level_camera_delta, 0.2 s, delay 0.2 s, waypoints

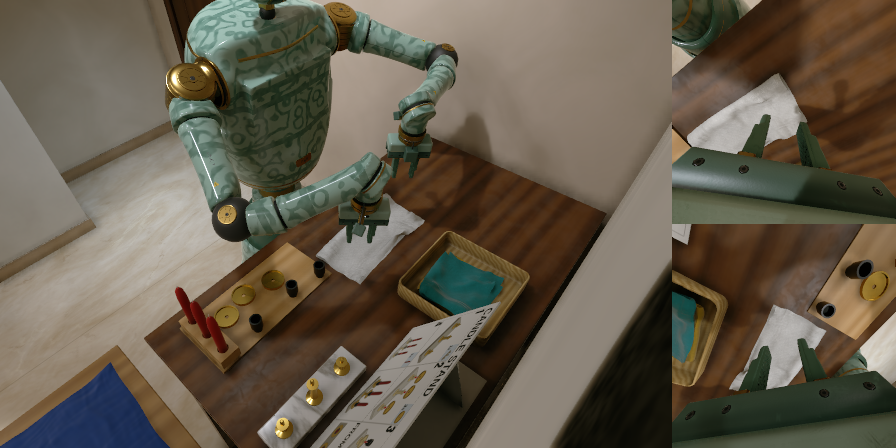R 39 749 679, -8 99 9, -100 -8 -3, 38. L 168 747 916, -7 100 7, 100 7 5, 38. Base. Camera 897, -2 72 69, 100 2 0

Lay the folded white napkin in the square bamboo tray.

R514503513500487498500 L474504492499487498500 B500500500
